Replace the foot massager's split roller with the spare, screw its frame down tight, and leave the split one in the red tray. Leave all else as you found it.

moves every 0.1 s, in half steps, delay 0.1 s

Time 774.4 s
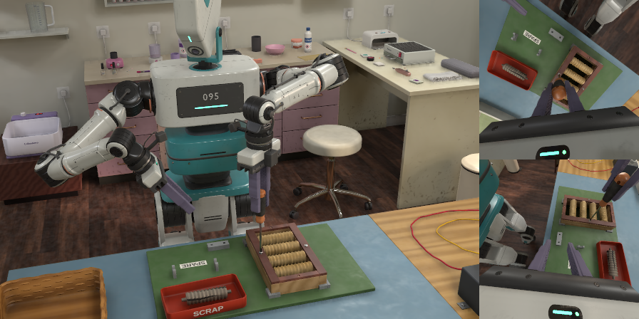C524 R460691593560579515524500403043e361671616 L508682571500600500556500583030e558608627

L500508500500600500500e508520496
L500508500500606500500e508520496
L500508500502606501500e508520496
L500508500502606501500e507516497
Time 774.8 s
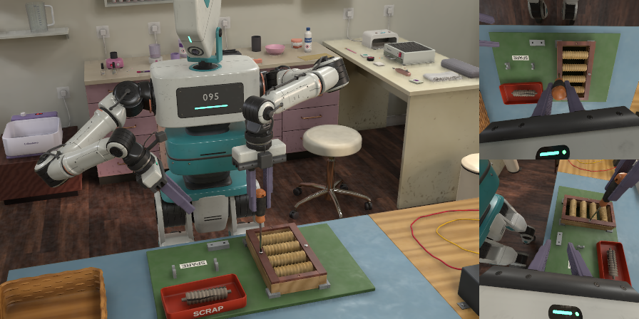C524 R460691593560579515524500403043e361671616 L508682571500600500596500529030e559610626

L500508500499606502500
L499508502499606502500
L499508502502606501500
L500508500502606501500e503518495
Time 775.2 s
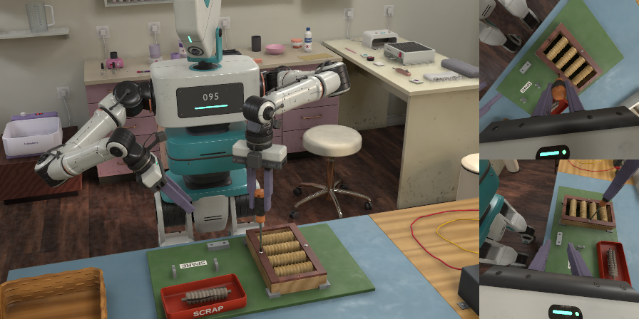C524 R460691593560579515524500403043e361671616 L508682571500600499588499453030e560613625

L499508502502606501500e504512498
L499508502502606501500e506514499
L500508503502606501500e507514500
L500508503502604501500e507514500
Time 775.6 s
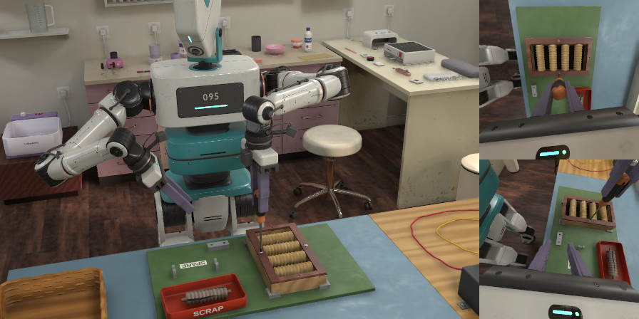C524 R460691593560579515524500403043e361671616 L508682571501600499528499404030e560616625

L500508500502604501500e503520495
L500508500502606501500e503520495
L502508501502606501500e504514498
L500508503502606501500e504510501
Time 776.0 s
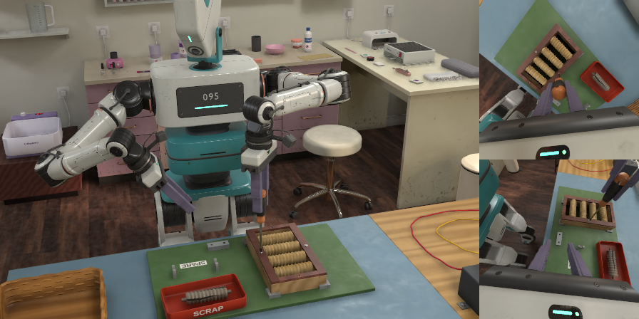C524 R460691593560579515524500403043e361671616 L508682571501600499451500413030e561618624

L500508503502606501500
L500508500503606500500
L500508500503606500500
L502508501502606501500e503508500
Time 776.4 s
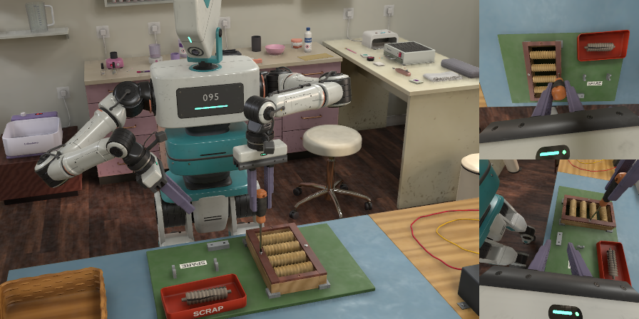C524 R460691593560579515524500403043e361672616 L508682571500600499404500473030e561621624

L502508501502606501500
L502508501501598498500
L499508502501562498500
hold
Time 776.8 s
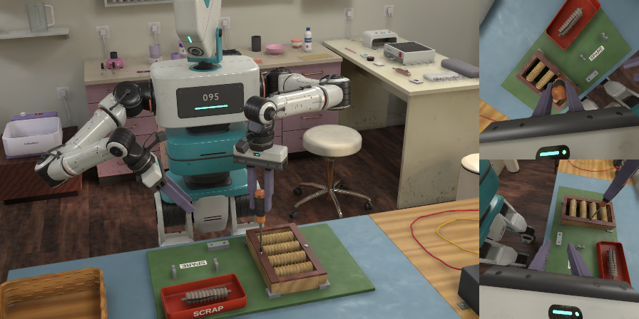C524 R460691593560579515524500403043e361671616 L508682571500600499412500548029e561622624

L502508501
hold
hold
L502500501503496500500
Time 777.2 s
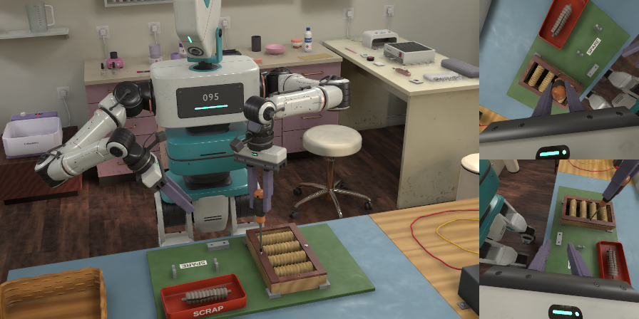C524 R460691593560579515524500403043e361672616 L508682571500600499417500556030e561623624

L502490501503482500500
L502490501502446501500e499486502
L499494502500412500500e499486502
L502498501500396500500
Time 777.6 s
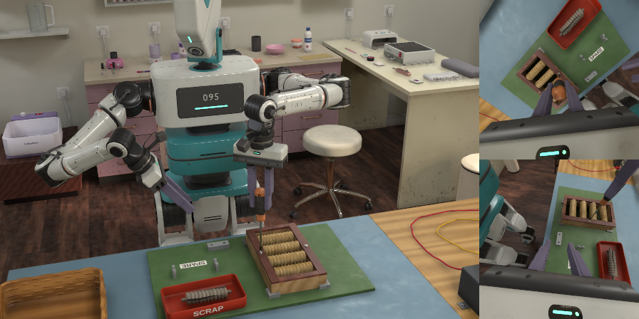C524 R460691593560579515524500403043e361671616 L508681571500600500404500529030e561621624

L500500500500392500500e499490502
L500500500500392500500
L499498502500392500500
L499500502500392500500e499490502
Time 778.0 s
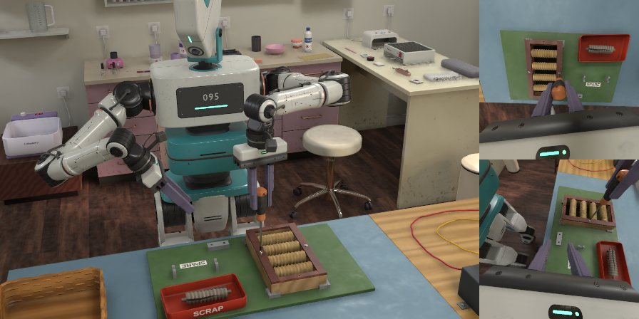C524 R460691593560579515524500403043e361671616 L508681571500600500414500449030e561619624

L500500500500392500500
L500500500500392500500e496484502
L500500500502392501500
L497500500502392501500
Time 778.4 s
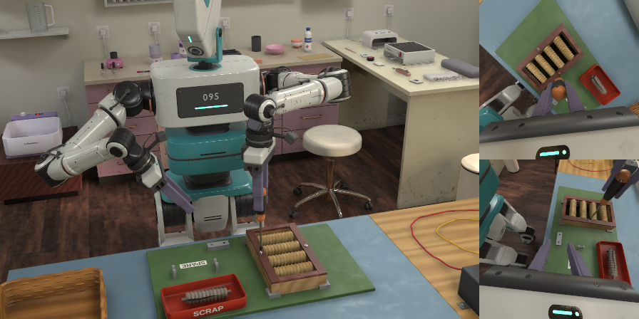C524 R460691593560579515524500403043e361671616 L508681571500600500480500402030e561617625

L498500499501392498500e493484503
L500500500501392498500
L499498502500392500500
L500500500500392500500e496488502
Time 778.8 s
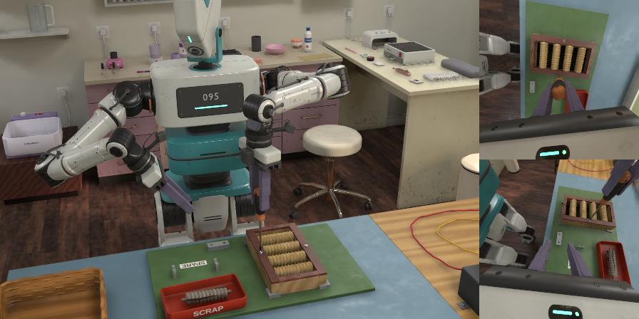C524 R460691593560579515524500403043e361671616 L508681572500600500559500419030e560614625

L501500498500392500500
L498500499500392500500e495484504
L498500499500392500500
L500500500500392500500e495480507
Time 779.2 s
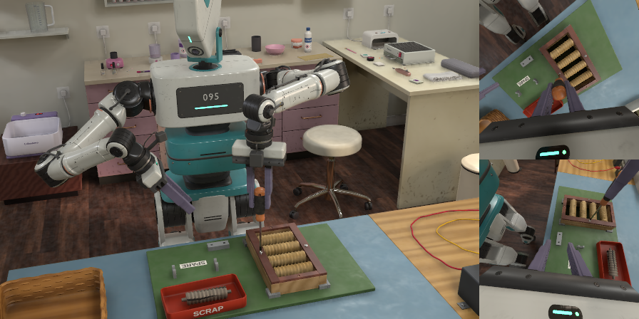C524 R460691593560579515524500403043e361671616 L507681571500600500599500489030e559611626

L500500500499392502500
L500498500500392500500
L501500498500396500500e492484504
L501510498500424500500
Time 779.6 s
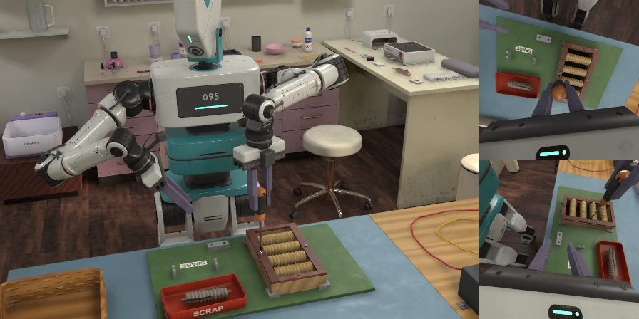C524 R460691593560579515524500403043e361671616 L508681571500600500575500566030e558608627

L500518500500464500500
L500512500500524500500
L500508500500578500500
L500510500500602500500e508516496
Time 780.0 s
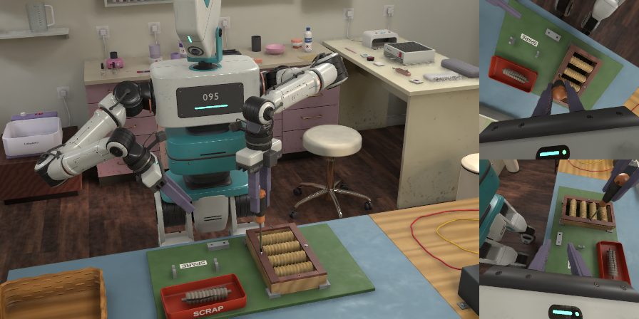C524 R460691593560579515524500403043e361671616 L508682571500600500570500571029e557607627

L500510500500606500500e507514497
L500510500500606500500e508516499
L500508500502606501500
L500508500500606503500
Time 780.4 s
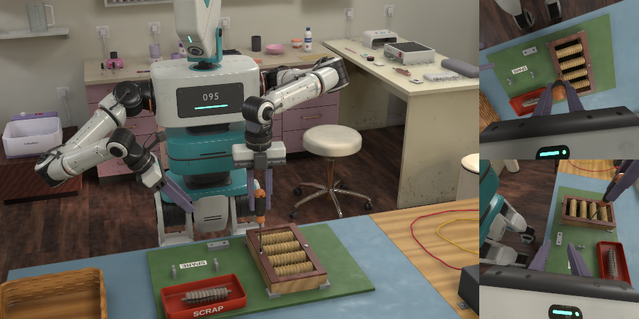C524 R460691593560579515524500403043e361671616 L507682571501600500600499500029e558610626

L500510503500606503500e510518497
L499510502499606502500e507514497
L499510502500606500500e505518496
L500510500502606501500e505520496
